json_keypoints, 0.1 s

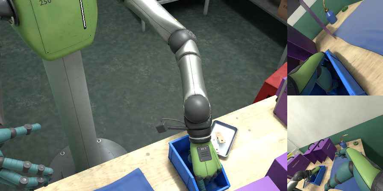R 549 -275 291, 21 89 -41, 97 -25 -4, 96, tips 15 -12 123, 21 106 124, 4 106 125, -13 107 122, -28 104 102. L 699 60 1, 1 0 -100, -90 43 -1, 11, tips 17 -28 106, 18 -65 107, 6 -44 66, -10 -40 59, -21 -40 54. Camera 945 -321 794, -55 43 -71, 61 79 0
{"right": {"points": [523.0, -381.3, 340.1, 492.4, -260.6, 292.7, 604.7, -289.5, 288.6], "thumb": [14.9, -12.0, 123.1], "index": [21.1, 105.6, 124.2], "middle": [3.9, 106.3, 125.3], "ring": [-12.6, 106.7, 121.6], "little": [-28.2, 104.3, 102.2]}, "left": {"points": [697.5, 60.7, 120.7, 685.2, 67.1, 0.5, 713.5, 53.7, 1.0], "thumb": [17.4, -28.2, 106.1], "index": [17.9, -65.3, 107.4], "middle": [6.3, -43.9, 65.8], "ring": [-9.6, -40.0, 59.2], "little": [-21.3, -39.5, 53.7]}}

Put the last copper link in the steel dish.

{"right": {"points": [523.0, -381.3, 340.1, 492.4, -260.6, 292.6, 604.7, -289.5, 288.5]}, "left": {"points": [697.5, 60.7, 125.7, 690.3, 64.7, 5.6, 708.4, 56.1, 5.9], "thumb": [17.5, -32.1, 105.0], "index": [18.4, -61.8, 106.3], "middle": [6.3, -44.8, 64.8], "ring": [-9.7, -40.8, 58.5], "little": [-21.1, -40.2, 53.0]}}
